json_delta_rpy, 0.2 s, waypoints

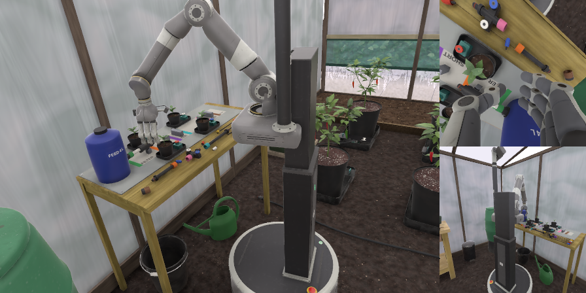R 580 136 158, 3 0 -100, -34 94 -1, 27, tips 0 -26 176, 30 24 178, 0 24 178, -30 24 178. Base. Camera -305 1229 794, 39 -79 -47, -92 -38 -11

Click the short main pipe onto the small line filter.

{"arm": {"position": {"x": -22.9, "y": 15.3, "z": -23.1}, "rotation": {"roll": -0.6, "pitch": 0.8, "yaw": 18.5}, "thumb": {"thumb_x": 0.0, "thumb_y": 0.0, "thumb_z": -0.2}, "index": {"index_x": 0.0, "index_y": 0.4, "index_z": 0.1}, "middle": {"middle_x": 0.0, "middle_y": -0.1, "middle_z": 0.1}, "ring": {"ring_x": 0.0, "ring_y": -0.2, "ring_z": 0.2}}}
